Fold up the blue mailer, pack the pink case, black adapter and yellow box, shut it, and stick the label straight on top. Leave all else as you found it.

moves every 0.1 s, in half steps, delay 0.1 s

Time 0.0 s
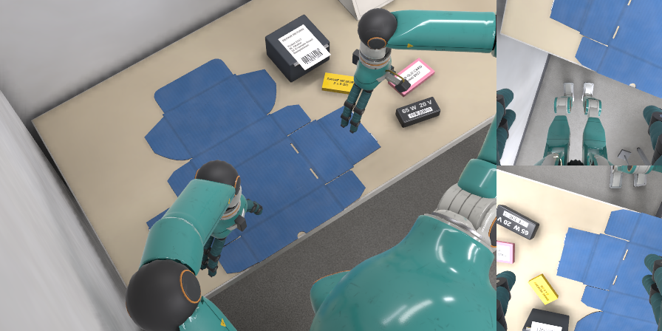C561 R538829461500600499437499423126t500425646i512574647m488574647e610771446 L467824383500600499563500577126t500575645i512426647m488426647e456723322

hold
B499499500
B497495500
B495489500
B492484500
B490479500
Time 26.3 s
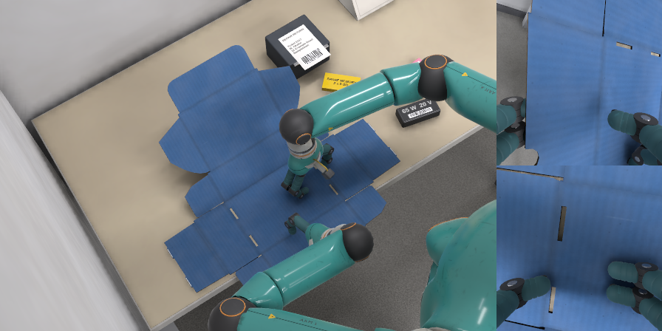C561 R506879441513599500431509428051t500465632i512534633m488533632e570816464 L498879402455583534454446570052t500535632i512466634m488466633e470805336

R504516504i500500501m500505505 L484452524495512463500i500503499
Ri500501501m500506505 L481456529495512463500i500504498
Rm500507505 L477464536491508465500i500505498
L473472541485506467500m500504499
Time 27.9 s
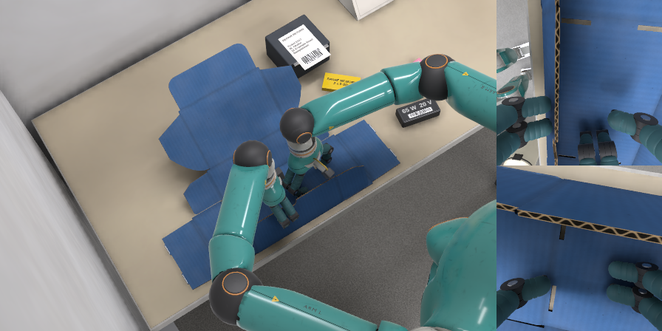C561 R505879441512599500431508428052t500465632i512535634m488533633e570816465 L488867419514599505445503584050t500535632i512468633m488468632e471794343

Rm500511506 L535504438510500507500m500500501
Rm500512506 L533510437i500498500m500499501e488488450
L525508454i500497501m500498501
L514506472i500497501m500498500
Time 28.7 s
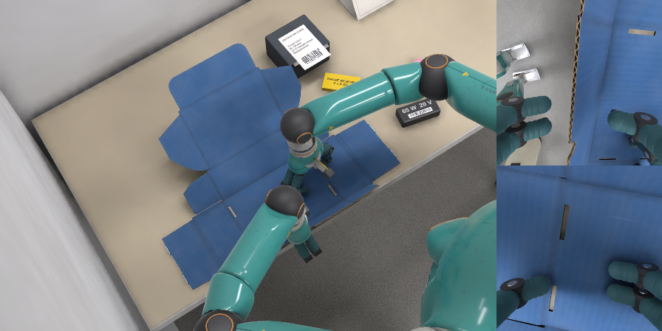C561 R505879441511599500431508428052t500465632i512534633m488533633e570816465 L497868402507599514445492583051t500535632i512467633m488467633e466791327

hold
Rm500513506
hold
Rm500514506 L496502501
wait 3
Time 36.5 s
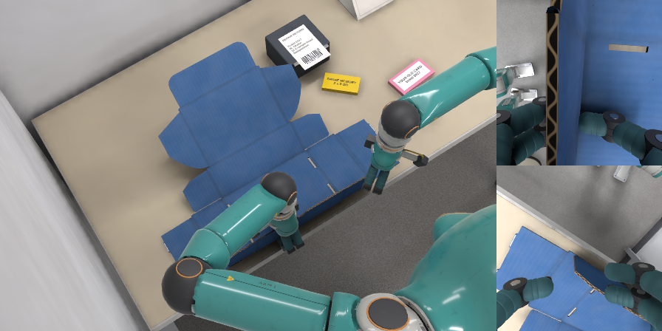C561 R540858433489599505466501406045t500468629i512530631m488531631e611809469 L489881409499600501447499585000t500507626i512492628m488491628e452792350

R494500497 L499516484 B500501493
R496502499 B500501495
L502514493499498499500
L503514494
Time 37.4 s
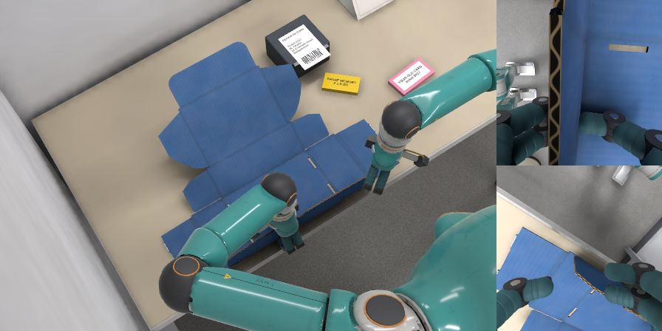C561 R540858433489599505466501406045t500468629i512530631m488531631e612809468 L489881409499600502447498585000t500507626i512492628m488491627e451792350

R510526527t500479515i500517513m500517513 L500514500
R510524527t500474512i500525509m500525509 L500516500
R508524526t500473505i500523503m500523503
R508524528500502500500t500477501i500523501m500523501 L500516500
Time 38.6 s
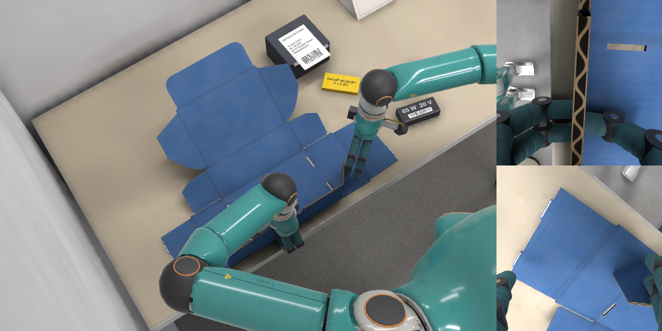C561 R534867455491600502468499405126t500425646i512574647m488575646e613811467 L489881409499600502447498585000t500507626i512491628m488491627e451792351

R427502482494494497500
R435504462496494499500
R453506446499494499500m500501499
R470506440500496500500m500502499
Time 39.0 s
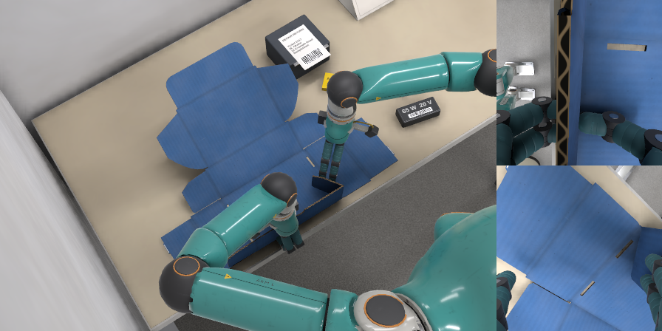C561 R518867450494600496473495404126t500425646i512573647m488572648e597810462 L489881409499600502447498585000t500507626i512491628m488491627e451792350

R485506459i500502499
R497502489
R517496528500502500500i500504498
R533490557501504501500
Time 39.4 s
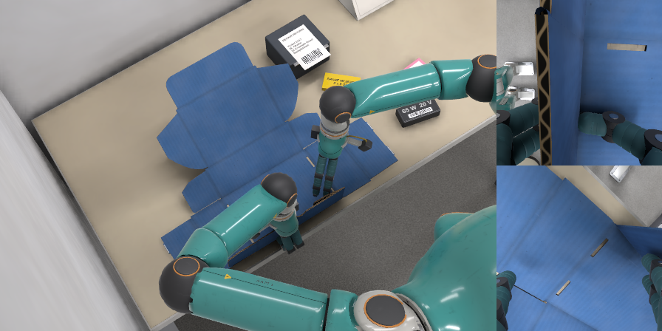C561 R515867444494600497474495403126t500425646i512572648m488574647e593811460 L489881409499600503447497585000t500507626i512491628m488491627e451792350

R546482567501506501500
R552474561501506501500
R557462550503506503500i500499500
R558458536503504506500
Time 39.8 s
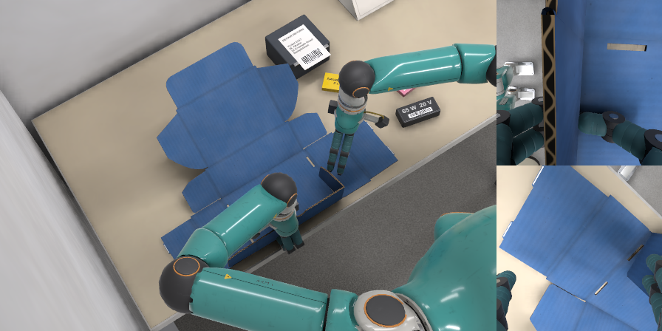C561 R525862457492600498470496405126t500425646i512575646m488574647e603809465 L489881409499600503447497585000t500507626i512491628m488491627e451792350

R539468529498500513500
R517482526491496523500
R491502523481492532500
R471516522475490541500
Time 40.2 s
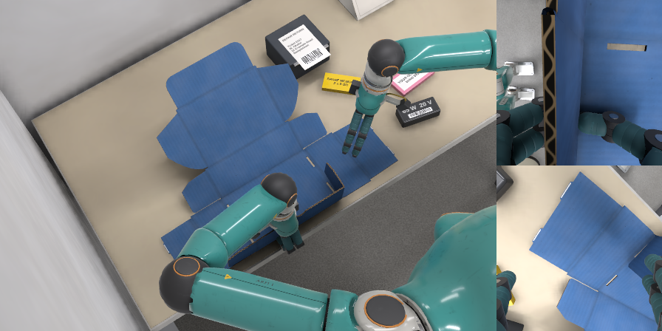C561 R532857463483598496471491405126t500425646i512574646m488574647e617807469 L489881409499600503447497585000t500507626i512491628m488491627e451792350

R463522522475488544500
R462522521477488545500
R462522521475488546500
R463524522477490545500
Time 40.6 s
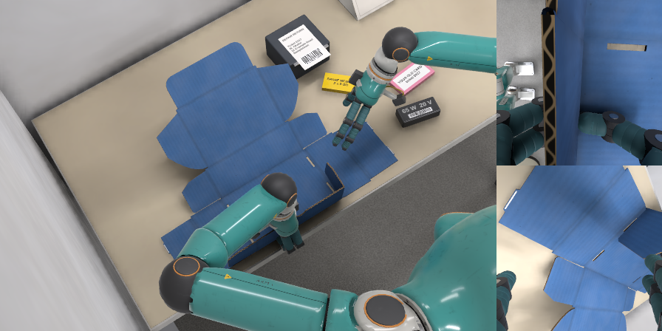C561 R524860467451583474489464407126t500425646i512574646m488574647e625817467 L489881409499600503447497585000t500507626i512491628m488491627e451792350

R470520518483492537500
R479514512487494527500
R487508507
hold
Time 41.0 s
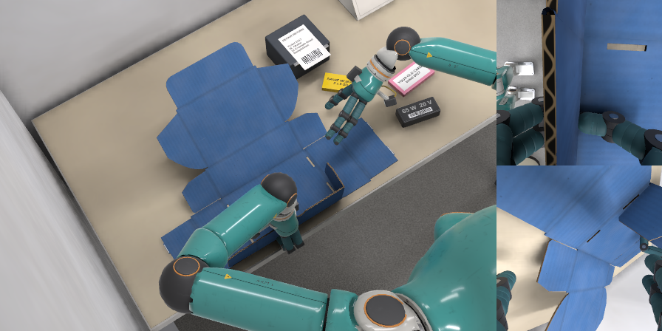C561 R518863470435565461504451413126t500425646i512574646m488574647e625828463 L489881409499600503447497585000t500507626i512491628m488491627e451792350

R499502499500500500500
R500502500
R497504500
R477516494500498500500
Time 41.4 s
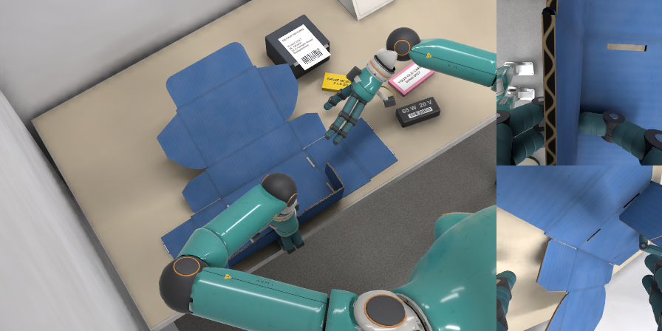C561 R517864470434564461504451413126t500425646i512574646m488574647e624829463 L489881409499600503447497585000t500507626i512491628m488491627e451792350

R459528487500496500500
R452522480
R455508477
R465502481500500500500
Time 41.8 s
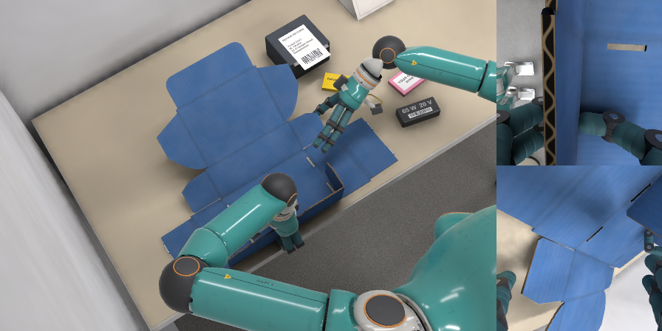C561 R510867467435564459506451413126t500425646i512574646m488574647e617830461 L489881409499600503447497585000t500507626i512491628m488491627e451792350

R478498483
R505484470
R526470455
R529462444
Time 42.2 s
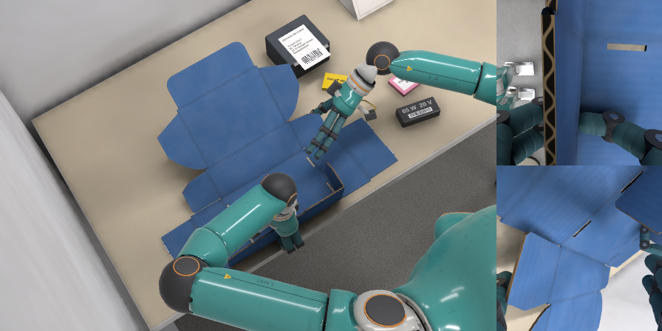C561 R506866462435564460506451413126t500424645i512574646m488574647e616830461 L489881409499600503447497585000t500507626i512491628m488491627e451792350

R515460441
R489464440500498497500t500501500
R465472447501498496500
R444486460503500494500
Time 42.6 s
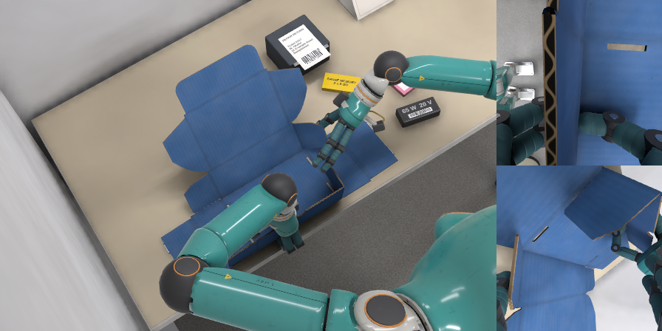C561 R510858450436565460506451413126t500424645i512574646m488574647e621828463 L489881409499600503447497585000t500507626i512491628m488491627e451792350

R434500472503500494500t500502501
R446506485503500494500t500503501
R466506494
R484506501
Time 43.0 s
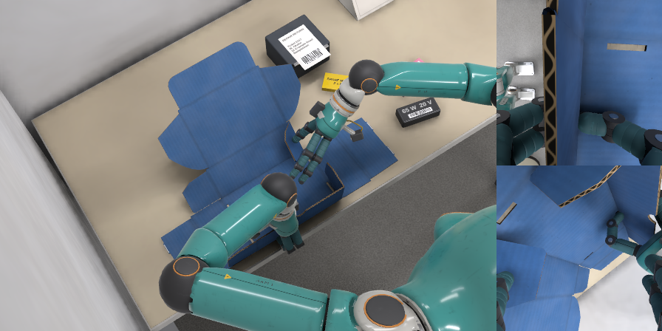C561 R497857443439569461503453412126t500424645i512574646m488574647e609825461 L489881409499600503447497585000t500507626i512491628m488491627e451792350

R500502503t500502501
R531494515497500503500
R558488528497500506500
R570492543496498507500
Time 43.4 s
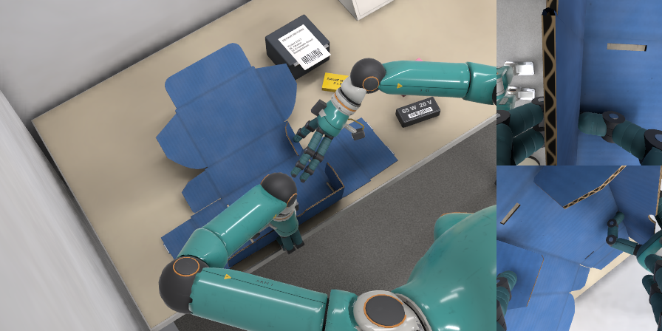C561 R501856445438568461504453412126t500426646i512574646m488574647e610825462 L489881409499600503447497585000t500507626i512491628m488491627e451792350

R569500553t500499500
R564510560497500503500
R560516562
R543514547499500501500t500499500
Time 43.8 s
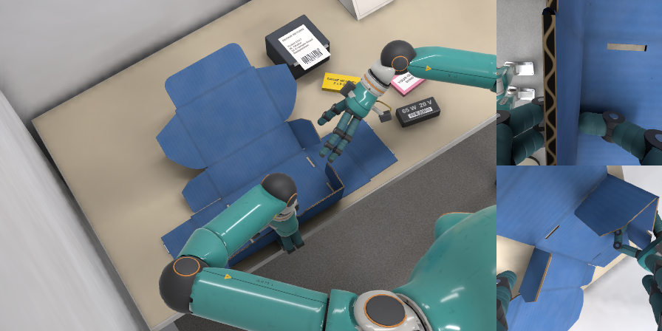C561 R514856454436565459506451413126t500426646i512574646m488574647e624826464 L489881409499600503447497585000t500507626i512491628m488491627e451792350

R522508529
R508504511
R501502504
hold
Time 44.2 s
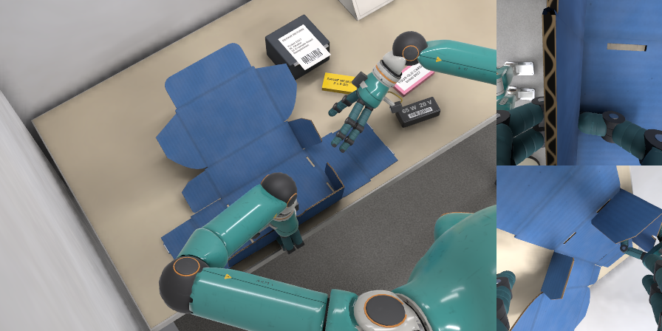C561 R520858461435564459506451413126t500425646i512574646m488574647e630827464 L489881409499600503447497585000t500507626i512491628m488491627e451792350

hold
R541508516518500504500
R583516534537502509500 L500514497
R604518541542502512500 L500508497496500499500
R601518538542502512500 L499498499492500494500
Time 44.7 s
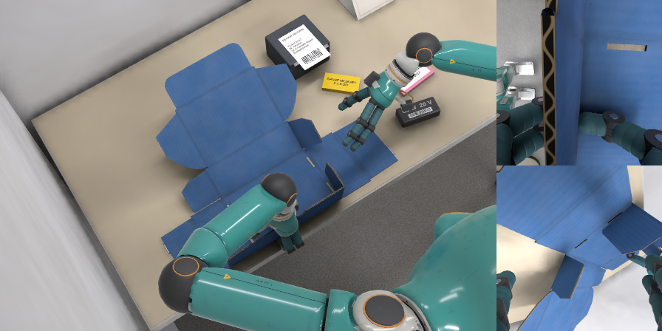C561 R529859465433567468507463407126t500425646i512574646m488574647e640826464 L489881409499600503447497585000t500507626i512491628m488491627e451792350

R599520538544502510500 L499480501487500493500
R596522535541500510500 L496460504483500491500t500487491i500512495m500510496
R577534528532500507500 L497452506482498490500
R555548522523500506500 L499452504483498488500
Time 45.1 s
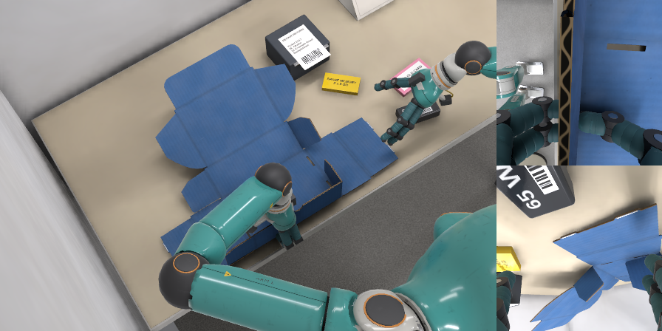C561 R550863474426567491507495400126t500425646i512574646m488574647e665823457 L489877409504600494447507585000t500507628i512491629m488491628e452790352

R527548513 L497454506483500488500t500486489i500512493m500510494
R508538506503500500500 L496458504483500488500
R500524500 L499472504487500493500
R497508497 L500490500
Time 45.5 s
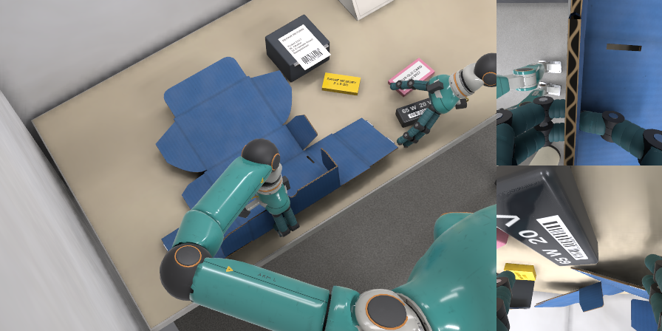C561 R558872478425566498507505400126t500425646i512574646m488574647e672825453 L488866410512598482448521583000t500507628i512492629m488492629e453787354

R482502487 L500498500
R462500475 L499502499
R454500470 L500516497506500503500
R455500471 L503530494513500507500
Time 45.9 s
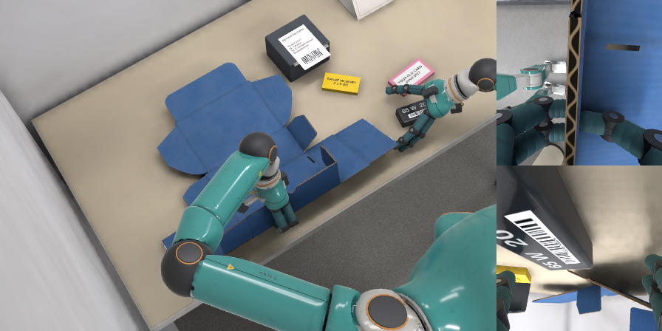C561 R554873475425566498507505400126t500425646i512574646m488574647e669827453 L488864410513597480448524582000t500507628i512492629m488492629e453786355

R472502483 L503542494517500512500
L504550493518500513500e496510487
R499502499 L504550493520500512500
R500500500m500501500 L503546494518500510500
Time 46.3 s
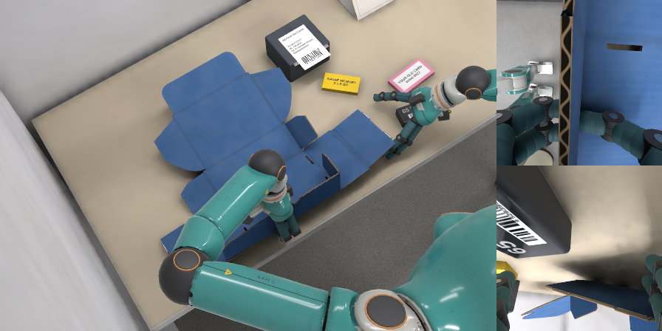C561 R548873471425566498507506400126t500425646i512574646m488574647e665830454 L489873409505599491447510584000t500507628i512492629m488492629e452788352

L501540496510500507500
L501532499503500503500
L500522500
L500516500
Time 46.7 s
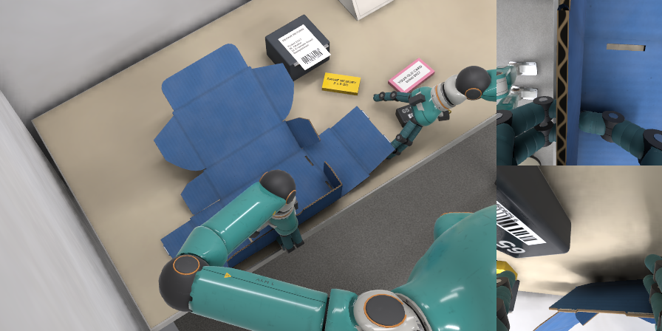C561 R548873471425566498507506400126t500425646i512574646m488575647e665830454 L489881409500600500446500584000t500507628i512492629m488491628e451792351

hold
Rm500500499 Lt500486491m500510495
hold
hold
R490490501496494501500
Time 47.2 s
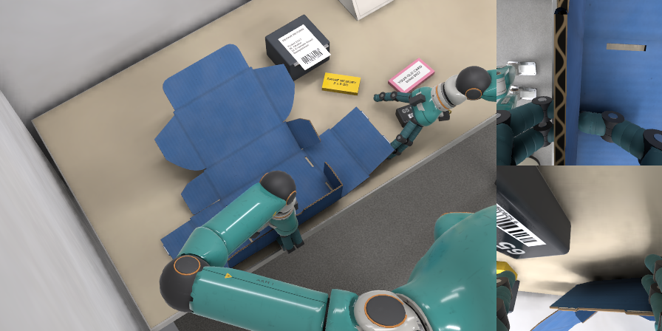C561 R548873471425566498507506400126t500425646i512574646m488573647e665830454 L489881409500600501446499584000t500506627i512491629m488491628e451792351

R480478503493488501500 L501516499
R469464502493482501500
R460456497494476500500m500501500
R456452490496474499500
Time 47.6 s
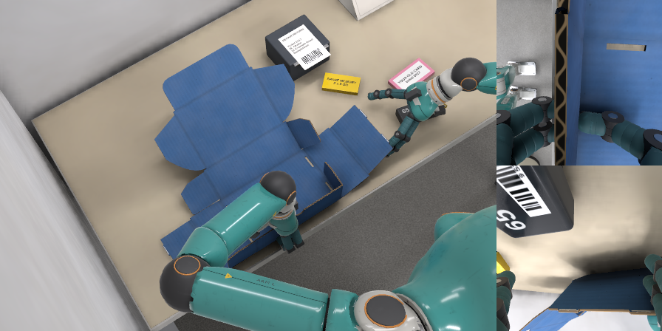C561 R544869471425565489516502401126t500425646i512574646m488574646e661829457 L489881409500600501446499584000t500506627i512491628m488491628e451792351

R456454487499476499500
R454462484499476499500
R448470484497474500500
R442480484499474501500
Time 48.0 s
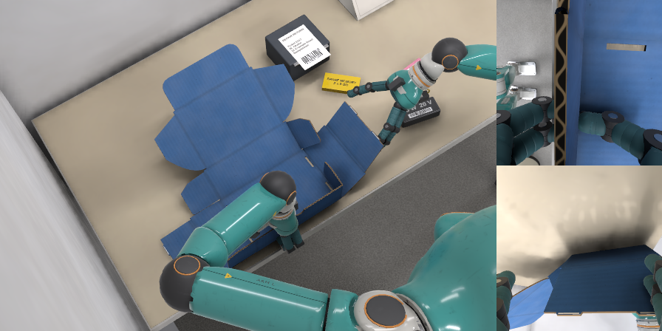C561 R535860467429565474534500406126t500425646i512574646m488575646e649826462 L489881409500600501446499584000t500506627i512491628m488491628e451792351

R439490487499474501500m500499501
R439504489492478500500m500498501
R442516492486484500500
R448532495479490498500m500497501
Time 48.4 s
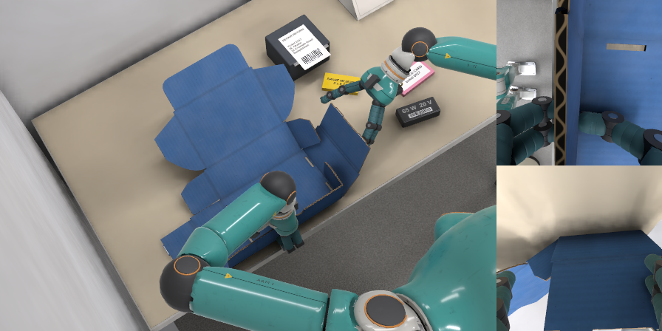C561 R524857464434564461551499414126t500425646i512574646m488576646e632827464 L489881409500600501446499584000t500506627i512491628m488491628e451792351

R449540499475494497500m500497501
R451546498476492495500m500497501
R452542497479488495500
R460534494484484498500m500497501
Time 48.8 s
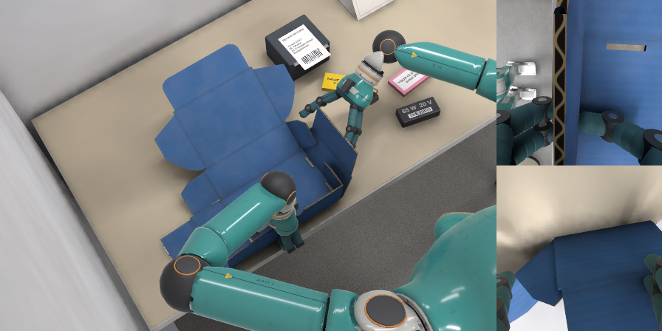C561 R512864462440556443559482421126t500425646i512574646m488575646e613829460 L489881409500600501446499584000t500506627i512491628m488491628e451792351

R468526493492484500500m500496502
R475520494494486500500
R486512497m500496502
R494506500501498499500m500495502
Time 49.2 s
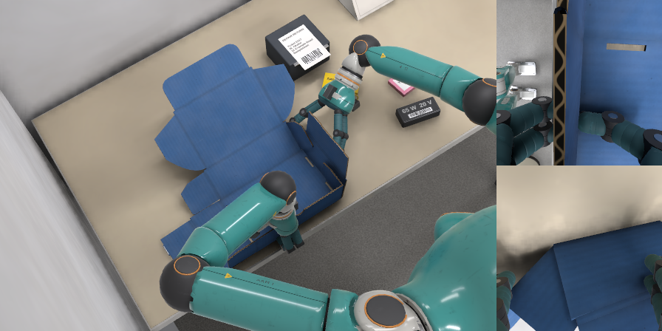C561 R505870459449550430569475432126t500425646i512574646m488575646e592824454 L489881409500600501446499584000t500506627i512491628m488491628e451792351

hold
hold
R501496499504502504500
R506488489506504511500 L501518499
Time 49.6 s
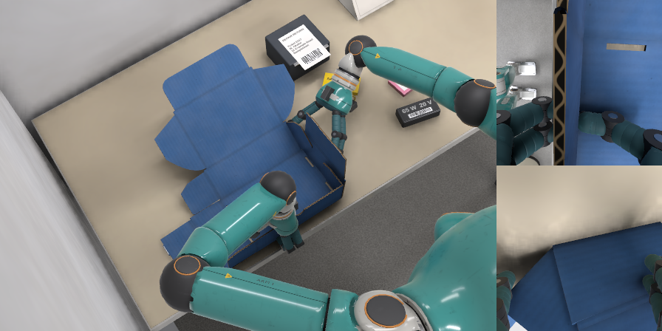C561 R505870459450550430570475433126t500425646i512574646m488574647e590823453 L489881409500600501446499584000t500506627i512491628m488491628e451792351

R509484483504504513500
R509484480506502511500t500501499m500499500
R509486480504502510500m500501499
R509488480501502507500m500502499
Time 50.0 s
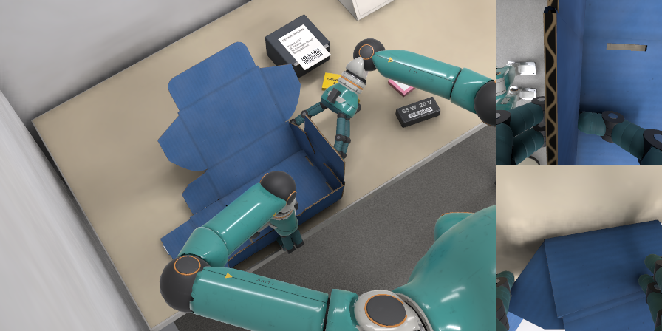C561 R507867456445549433570484430126t500424645i512574646m488570648e603830457 L489881409500600501446499584000t500506627i512491628m488491628e451792351

R509490480500502506500m500503499
R512490480499502504500t500502501m500503499
R507488485492502500500m500503499
R503486492484504496500t500503502
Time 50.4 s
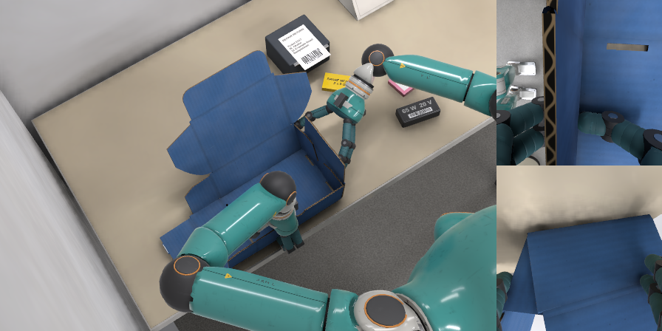C561 R509864452441547434570487429126t500423644i512574646m488572647e611833457 L489881409500600501446499584000t500506627i512491628m488491628e451792351

R499482499475504491500
R497482503469504488500t500504502m500501500
R491480503469508488500t500504502
R490484501473514487500t500504502
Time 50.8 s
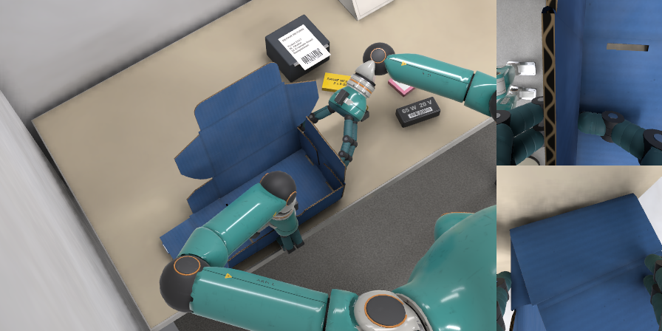C561 R510860451442539428566471431126t500424645i512574646m488575646e609833457 L489881409500600501446499584000t500506627i512491628m488491628e451792351

R487490496483522488500m500498501
R486496489493528493500
R486500486501528496500
R486502486507526496500m500497501
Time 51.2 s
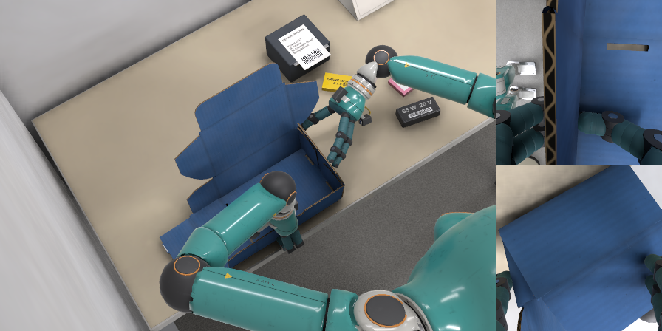C561 R507858450436534431555458428126t500425646i512574646m488576646e613835457 L489881409500600501446499584000t500506627i512491628m488491628e451792351

R486504486511524497500
R486508486514520497500t500503501i500499501m500499500
R486512486517518500500i500498502e523508500
R489514486518516502500i500497502e521508499
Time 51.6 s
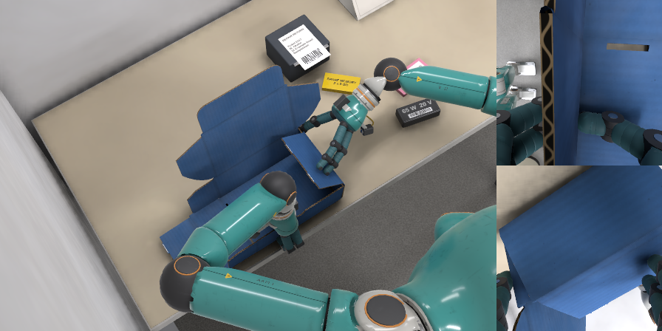C561 R505858448426539446540461417126t500425646i512576645m488573647e621837458 L489881409499600501446499584000t500506627i512491628m488491628e451792351

R490516487520514503500t500503501m500501500
R492516489521512505500i500494502
R493518490521510505500i500494503
R496516493518508502500i500493503
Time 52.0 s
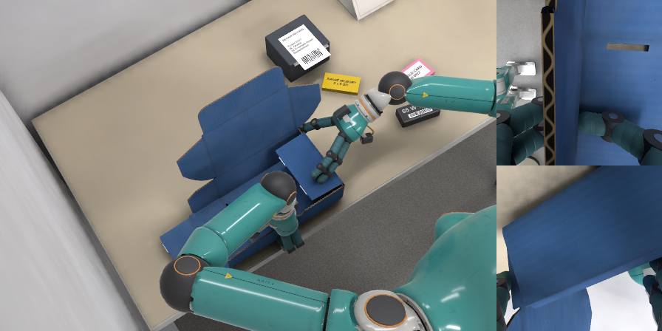C561 R503860446420544459531472409126t500424645i512578645m488574647e625837458 L489881409499600501446499584000t500506627i512491628m488491628e451792351

R500514497514510492500i500492503
R503510503512514480500t500505502i500492503
R506506506510518473500i500492503
R507504510507522470500i500492503
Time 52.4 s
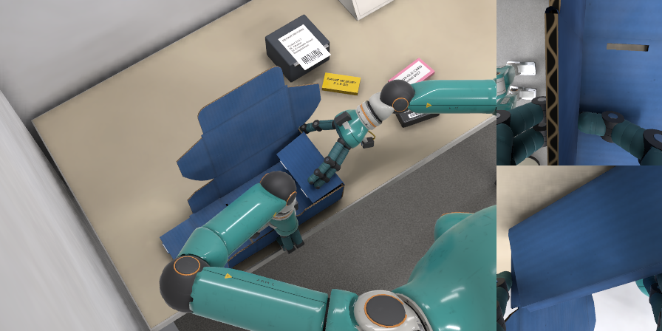C561 R503861446419552471522480404126t500424645i512576646m488574647e626834460 L489881409500600501446499584000t500506627i512491628m488491628e451792351

R507504510505522468500
R506506511503520466500t500499500i500495502
R506506511503520466500t500497499
R504506510500520466500
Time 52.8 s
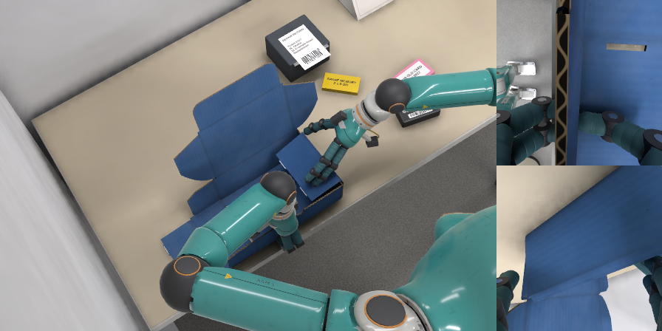C561 R506862447430570483502479402126t500428647i512574647m488574647e621827463 L489881409500600501446499584000t500506627i512491628m488491628e451792351

R503506509500520466500
R503508509500520466500
R503508509499520465500
R503508509498520466500i500492503
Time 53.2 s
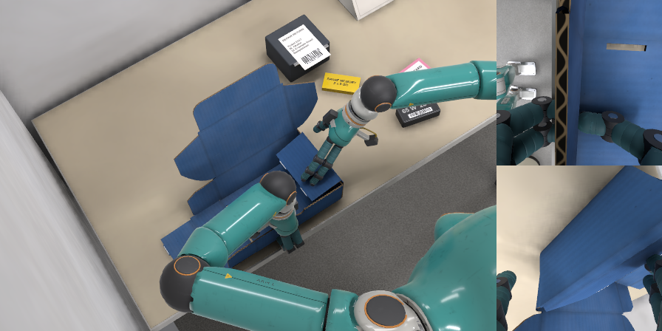C561 R507862448445583491486480403126t500426646i512575646m488574647e612821464 L489881409500600501446499584000t500506627i512491628m488491628e451792351

R503512506495522469500i500491503
R503516503490524473500
R503518500488526476500i500490503
R506520497486526477500
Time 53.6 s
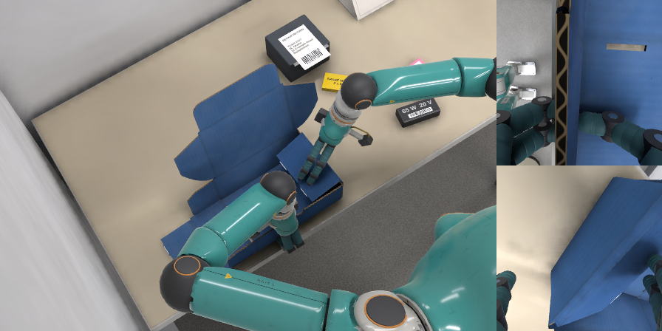C561 R509864449467594493464481409126t500425646i512576646m488574647e603816463 L489881409500600501446499584000t500506627i512491628m488491628e451792351

R507520496488528479500
R507520493489530480500i500491503
R511516489496532482500
R514514486503534480500
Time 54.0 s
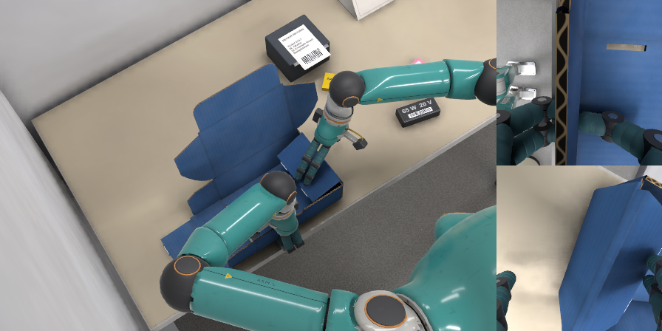C561 R511866447479597488444478420126t500425646i512574646m488574647e598816461 L489881409500600501446499584000t500506627i512491628m488491628e451792351

R516514485506536480500
R516514482506534480500i500492504
R513516487506526483500
R509516492506516486500
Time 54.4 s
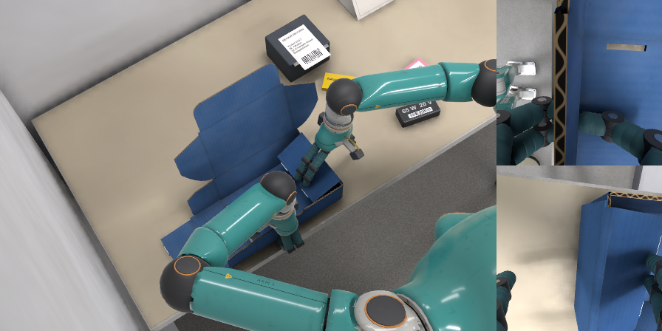C561 R514866444488599492423486437126t500425646i512574646m488575646e596816460 L489881409500600501446499584000t500506627i512491628m488491628e451792351

R507516496504508490500m500497501
Ri500490504
Ri500489504m500496501
Rm500495501
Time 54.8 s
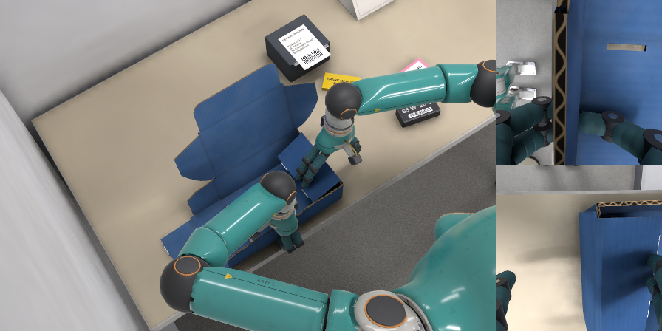C561 R515866443490599494418488444126t500425646i512575646m488576645e595816460 L489881409500600501446499584000t500506627i512491628m488491628e451792351

R501516501504498493500m500495502
R499510504504494496500i500489504m500495502
R494504508504488499500i500489504m500494502
R490502518501474507500i500489504
R486504525500462514500m500496502
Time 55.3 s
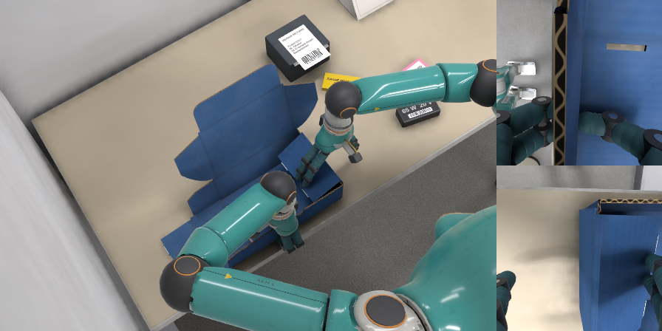C561 R514865444489599493422487439126t500425646i512573647m488573646e595815460 L489881409500600501446499584000t500506627i512491628m488491628e451792351

R484506530501460518500m500500501
R483504531504462521500m500503500
R480500531512466524500i500492502m500503499
R480496531521470527500i500493502
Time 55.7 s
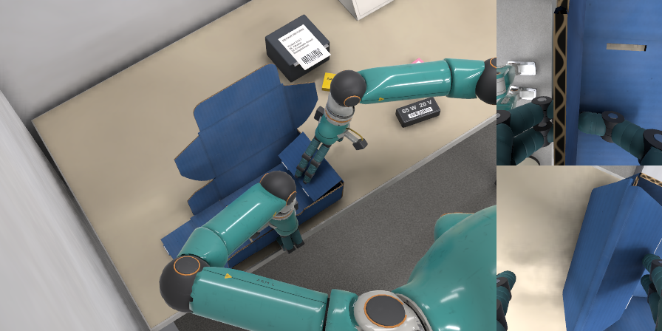C561 R511865449476597489444477420126t500425646i512572648m488573647e599816461 L489881409500600501446499584000t500506627i512491628m488491628e451792351

R480496525524474530500i500494502
R480500520521476536500i500495502
R483504514515476538500i500496502
R484506510512476538500i500496501
